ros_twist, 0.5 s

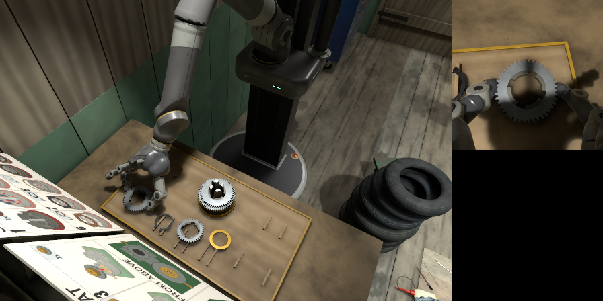R 719 -111 35, 62 -11 -78, -17 -99 1, 84, tips 0 -56 176, 30 113 166, 0 51 178, -30 114 166. Camera 1004 364 861, -55 -31 -77, -51 86 2

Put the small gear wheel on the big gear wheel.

twist: {linear: {x: -0.002, y: 0.002, z: 0.047}, angular: {x: 0.00, y: 0.00, z: 0.04}}
gripper: {position: 0.069}
thumb: {thumb_x: 0.000, thumb_y: 0.000, thumb_z: 0.000}
index: {index_x: 0.000, index_y: -0.022, index_z: 0.013}
middle: {middle_x: 0.000, middle_y: 0.000, middle_z: 0.000}
ring: {ring_x: 0.000, ring_y: -0.021, ring_z: 0.012}
